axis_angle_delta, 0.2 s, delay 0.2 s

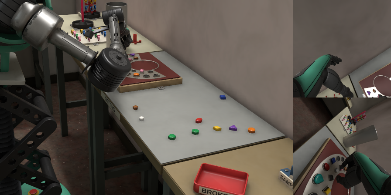R 469 67 60, 39 -5 -92, 15 99 1, 13, tips 14 26 124, 15 62 126, 7 44 70, -10 41 62, -22 40 56. L 587 119 370, 0 0 -100, -100 0 0, 96, tips 15 12 123, 21 -106 124, 4 -106 125, -12 -107 122, -28 -104 102. Base. Camera -35 -1288 563, 37 83 -42, 92 -39 3

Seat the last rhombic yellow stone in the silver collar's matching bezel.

right position: 1.5 -9.1 1.9; rotation: 0.09 0.29 -0.95 12.2; gripper: 1.6; thumb: 0.1 -0.1 0.0; index: 0.0 0.6 -0.1; middle: 0.0 0.0 0.4; ring: 0.0 0.0 0.3; little: 0.0 -0.1 0.3
left position: 0.0 0.0 0.0
base: 0.0 0.0 0.0
